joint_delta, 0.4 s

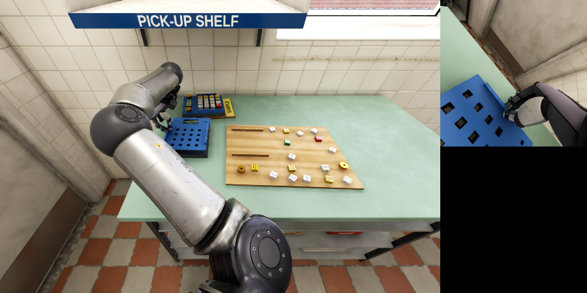R joints 117 6 -76 74 82 -87 -100, 460 -460 61, -23 -9 -97, 89 39 -25, 1, tips 13 31 105, 19 45 105, 5 44 105, -8 37 46. Torso joints 587. Base. Head -67 45. Camera 83 -77 463, 28 -65 -70, -92 -39 0

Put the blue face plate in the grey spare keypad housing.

R494496504506501510495499t501522490i499493497m499490495r500500500
